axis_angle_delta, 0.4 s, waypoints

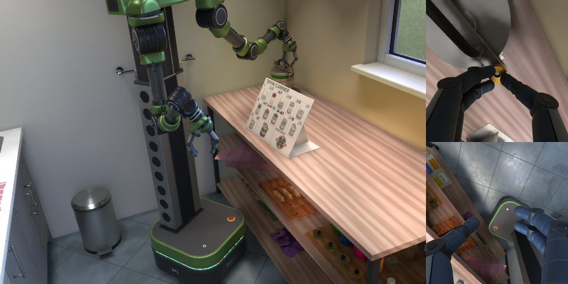R 395 -338 1011, -1 0 -100, -83 -56 1, 48, tips 0 -33 146, 12 32 146, -12 32 147. L 182 862 990, -1 0 -100, 97 24 -1, 7, tips 0 13 146, 12 -11 146, -12 -10 146. Base. Camera 1292 -1418 1762, -55 70 -45, 81 58 -9

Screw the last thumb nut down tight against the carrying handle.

right position: 0.0 0.0 0.0; gripper: 4.9; thumb: 0.0 0.0 0.0; index: 0.0 0.0 0.0; middle: 0.0 0.0 0.0
left position: 0.1 -0.1 -0.5; rotation: -0.01 -0.01 -1.00 46.3; gripper: 0.7; thumb: 0.0 -0.3 -0.2; index: 0.0 -0.2 0.3; middle: 0.0 -0.5 0.3
base: 0.0 0.0 0.0
